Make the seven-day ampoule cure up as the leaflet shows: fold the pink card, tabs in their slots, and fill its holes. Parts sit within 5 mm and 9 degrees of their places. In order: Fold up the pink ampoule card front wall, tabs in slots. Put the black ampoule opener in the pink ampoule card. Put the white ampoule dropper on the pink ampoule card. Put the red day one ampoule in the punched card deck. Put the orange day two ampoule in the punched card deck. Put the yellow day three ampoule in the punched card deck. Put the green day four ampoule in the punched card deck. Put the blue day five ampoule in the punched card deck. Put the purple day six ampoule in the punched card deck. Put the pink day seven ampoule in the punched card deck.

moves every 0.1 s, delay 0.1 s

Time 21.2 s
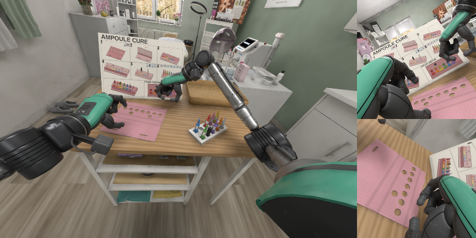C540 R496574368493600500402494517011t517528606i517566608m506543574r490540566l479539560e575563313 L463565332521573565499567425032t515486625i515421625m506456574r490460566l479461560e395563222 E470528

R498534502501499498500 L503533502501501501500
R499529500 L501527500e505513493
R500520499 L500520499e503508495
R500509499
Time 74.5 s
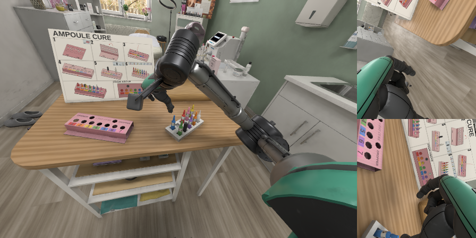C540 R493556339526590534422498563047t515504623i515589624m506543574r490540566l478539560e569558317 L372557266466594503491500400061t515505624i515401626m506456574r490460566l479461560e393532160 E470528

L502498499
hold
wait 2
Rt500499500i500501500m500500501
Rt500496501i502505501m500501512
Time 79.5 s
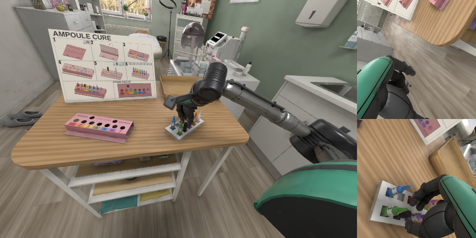C540 R518573342521598505452506587023t515527625i523566625m506566625r490540566l479539560e600548304 L372557266466594503491500400061t515505624i515401626m506456574r490460566l479461560e393532160 E470528

hold
hold
hold
R500499501
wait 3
R501506500
R501512500
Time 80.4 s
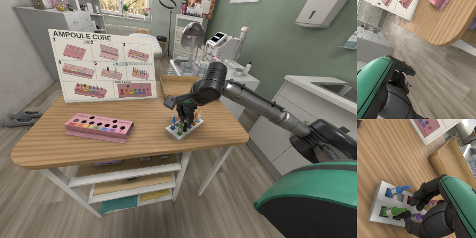C540 R518573342521598505452506587023t515527625i523566625m506566625r490540566l479539560e601548304 L372557266466594503491500400061t515505624i515401626m506456574r490460566l479461560e393532160 E470528

R501514500
R500511500
R500507500
hold
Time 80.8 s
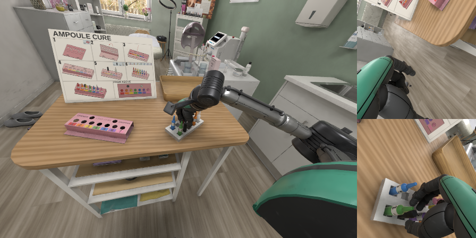C540 R518578342521598505452506587023t515527625i523566625m506566625r490540566l479539560e602548303 L372557266466594503491500400061t515505624i515401626m506456574r490460566l479461560e393532160 E470528

hold
Rt500505500i500498500m500497500
Rt500507500i500496500m500495500
hold
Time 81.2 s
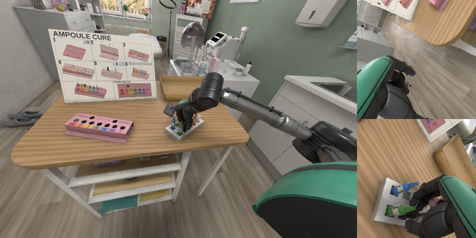C540 R518578342521598505452506587017t515531625i523564625m506563625r490540566l479539560e602548303 L372557266466594503491500400061t515505624i515401626m506456574r490460566l479461560e393532160 E470528

Rt500506499i500496500m500495500
Rt500506499i500496500m500495500
Rt500501500i500496500m501500500
Ri500495500m500501499
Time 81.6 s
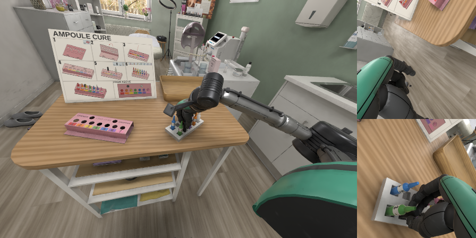C540 R518578342521598505452506587010t515535625i523560625m506560626r490540566l479539560e602548303 L372557266466594503491500400061t515505624i515401626m506456574r490460566l479461560e393532160 E470528

Rt500505498i500499499m500497498
Rt501510497i500499499m500494498r500500497l500500498
Ri499499499
R500499500i499497499r500500497l501500497
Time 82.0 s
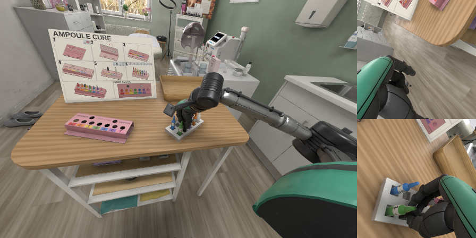C540 R518578342521598505452506587009t516536624i524560625m507560625r490540564l479539558e602548303 L372557266466594503491500400061t515505624i515401626m506456574r490460566l479461560e393532160 E470528

R500492500r500500497
R500484500r500500497l501501498
R500475500r500500497l500500498
R500468500
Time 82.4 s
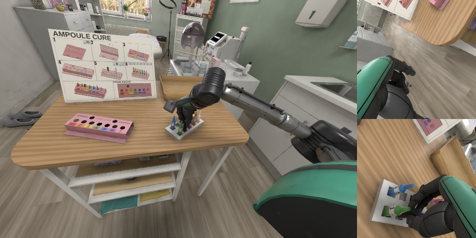C540 R518573342521598505452506587009t516536624i523560625m507560625r490540561l479540555e600548304 L372557266466594503491500400061t515505624i515401626m506456574r490460566l479461560e393532160 E470528

R495459500500498500500r500500497l500500498
R487455500500494500500e475499520
R473466500500488500500
R462481500500484500500r500501499l500501498
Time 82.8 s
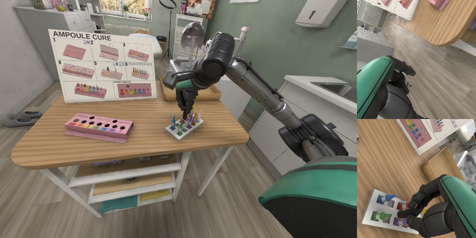C540 R512557342520598507445506583009t516536624i523560625m507560625r490540558l479540553e591548311 L372557266466594503491500400061t515505624i515401626m506456574r490460566l479461560e393532160 E470528

R455494500499482500500
R454498501500481501500
R454500501500481501500t500509497m499494498r499501499l500501499
R455500500500481501500t500510497i500496499
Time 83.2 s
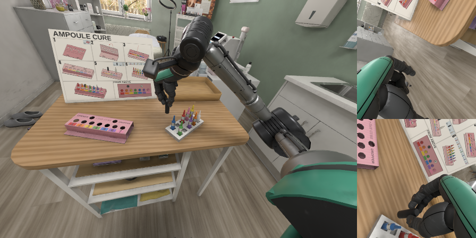C540 R494555343518598511425506566009t516536624i523560625m507560625r490541557l478541551e575551318 L372557266466594503491500400061t515505624i515401626m506456574r490460566l479461560e393532160 E470528

R455500500500481501500t500511496i499495498m499493497r500501499
R455500501500481501500r500502499
R455499501500481501500
R455499501500481501500
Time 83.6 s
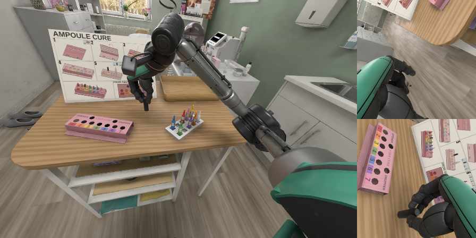C540 R475555343514598515410507543008t516536624i523560625m506559625r490543556l478542551e561551321 L372557266466594503491500400061t515505624i515401626m506456574r490460566l479461560e393532160 E470528

R455500501500481502500
R455500501500481502500
R455500501500481501500
R455500501500481501500
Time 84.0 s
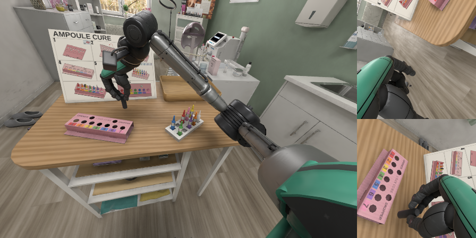C540 R456555343509598517402506517008t516536624i523560625m506559625r490543556l478542551e546550322 L372557266466594503491500400061t515505624i515401626m506456574r490460566l479461560e393532160 E470528

R454500501500481501500
R455500501500481502500
R455501501500481502500
R457505502500482501500
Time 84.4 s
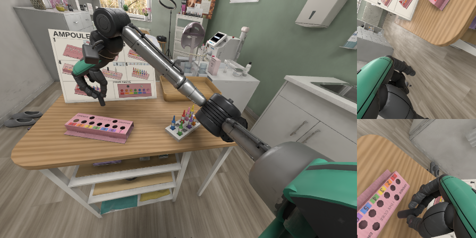C540 R437555343503598518401505490008t516536624i523560625m506559625r490543556l478542551e530545319 L372557266466594503491500400061t515505624i515401626m506456574r490460566l479461560e393532160 E470528

R467519501501486501500
R480532501501491501500
R492534502500496501500t499510497i500496499
R498526501
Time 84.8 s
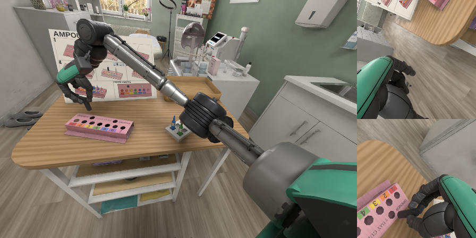C540 R427565344500598519403505476008t516536624i523560625m506559625r490543556l478542551e523546316 L372557266466594503491500400061t515505624i515401626m506456574r490460566l479461560e393532160 E470528

R500514500
hold
R500500500
hold
hold
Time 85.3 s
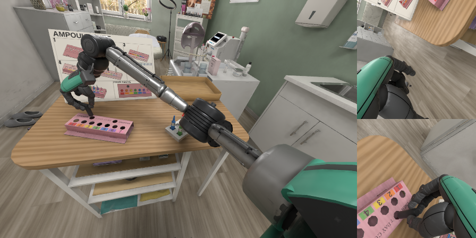C540 R427569344500598519403504476008t515536624i524559625m506559625r490543556l478542551e523549316 L372557266466594503491500400061t515505624i515401626m506456574r490460566l479461560e393532160 E470528

hold
R501501499
R501503499
R501504499
R501504499
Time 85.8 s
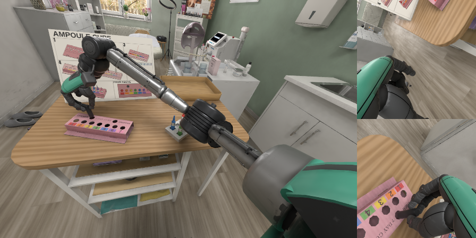C540 R427570343500598519403504476008t515536624i524559625m506559625r490543556l478542551e524550316 L372557266466594503491500400061t515505624i515401626m506456574r490460566l479461560e393532160 E470528

R501504500
R500504500
R500504500
R500506500
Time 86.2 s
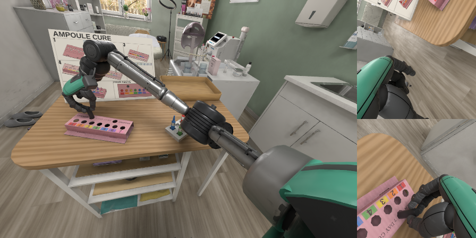C540 R427572343500598519403504476008t515536624i524559625m506559625r490543556l478542551e524551316 L372557266466594503491500400061t515505624i515401626m506456574r490460566l479461560e393532160 E470528

R501508500
R501512500499500501500e505504501
R501516501
R501514502499500501500
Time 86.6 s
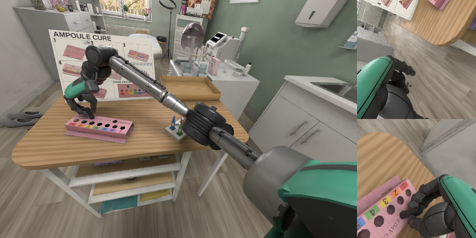C540 R427576344498598518403503476006t513537624i524561625m506556624r490543556l478542551e525552316 L372557266466594503491500400061t515505624i515401626m506456574r490460566l479461560e393532160 E470528

R501510500t504509497i498493498m501498499
R500506500499500500500i498491497m501500500
hold
Rt505506499i498492498
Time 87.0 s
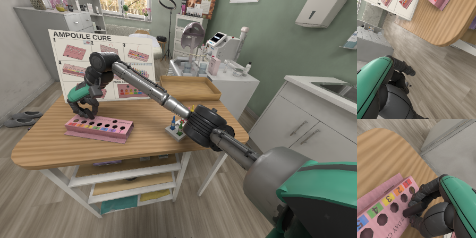C540 R427578344498598517403502476003t512539623i524561625m506554623r490543556l478542551e526553316 L372557266466594503491500400061t515505624i515401626m506456574r490460566l479461560e393532160 E470528

hold
Rt506507498m499499500
hold
R500500499 L500498502501504501500
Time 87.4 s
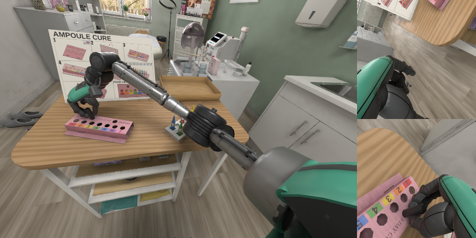C540 R427578344498598517403502476004t512537623i523560625m506553623r490543556l478542551e526553316 L372557266466594503491500400061t515505624i515401626m506456574r490460566l479461560e393532160 E470528

R501498500 L501496504501508501500
R502497501497500502500 L503495505502512502500
R504497502495500503500t505507499i499493498m500501501 L504494506503514503500
R507497503493500504500t504503499i500495498m501503501 L504494507504516504500
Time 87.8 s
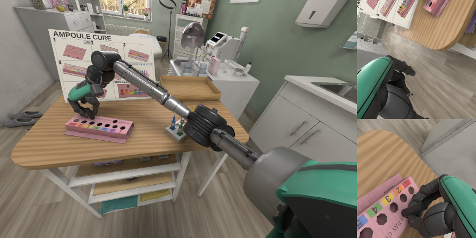C540 R428577344496599514403500476004t515537624i523561626m506553623r490543556l478542551e527554316 L373555268464593511476502403061t515505624i515401626m506456574r490460566l479461560e393532160 E470528

R509498503493500503500t503502499i500496498r500499501l501500501 L503493507503516503500
R510500502496500502500t502503499r500499502l501499502 L503494507503516503500
R508501500i499496499r500499502 L503494507503516503500
R505501500r500500502l500499502 L503494507504516503500
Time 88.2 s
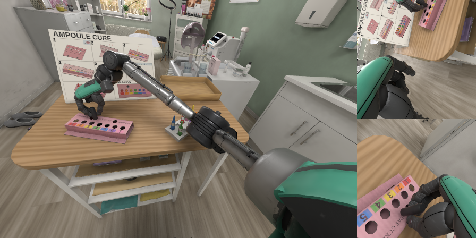C540 R432577345493599508403495476007t516536624i524561625m506556624r490542558l479541553e530555316 L374553271463590524454505411061t515505624i515401626m506456574r490460566l479461560e392531161 E470528

R502501500 L504493507504516503500
R500501500 L503494508503516503500
L503494508503517503500
R500501500 L503494507503517503500
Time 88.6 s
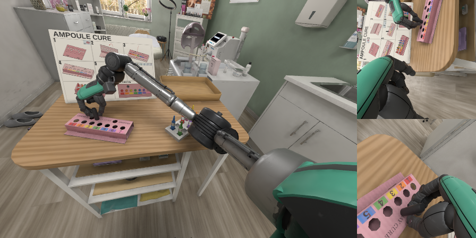C540 R432578345493599508403495476007t516536624i524561625m506556624r490542559l478540554e530556316 L376550275466587536435506424061t515505624i515401626m506456574r490460566l479461560e391530163 E470528

L503493507503516504500
L502493507503516504500
L503494507503516503500
L502494508504516503500
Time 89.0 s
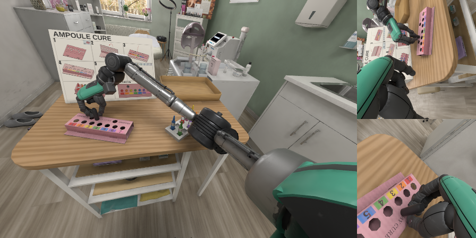C540 R432578345493599508403495476007t516536624i524561625m506556624r490542559l478540554e530556316 L377547279471583547419505442061t515505624i515401626m506456574r490460566l479461560e389529167 E470528

L502494508504516503500
L502493508503516503500
L503494508503516503500
L502494508503516503500
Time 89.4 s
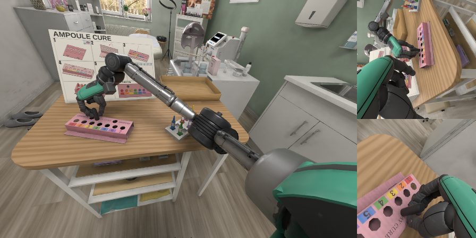C540 R432578345493599508403495476007t516536624i524561625m506556624r490542559l478540554e530556316 L378544282480580557408503462061t515505624i515401626m506456574r490460566l479461560e387528173 E470528

L502494507503516503500e495493515
L502494506503513503500e496493513
Rt500503499 L502496505502510502500e497494509
L501499502
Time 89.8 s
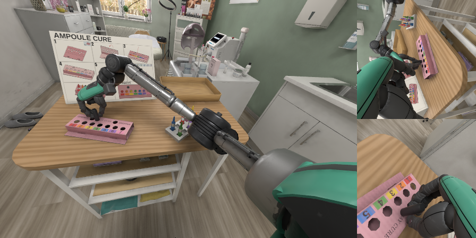C540 R432579345493599508403495476007t516536624i524561625m506556624r490542559l478540554e530556316 L379543285488577563402501480061t515505624i515401626m506456574r490460566l479461560e386526178 E470528

hold
hold
hold
hold
R500500500i499497499
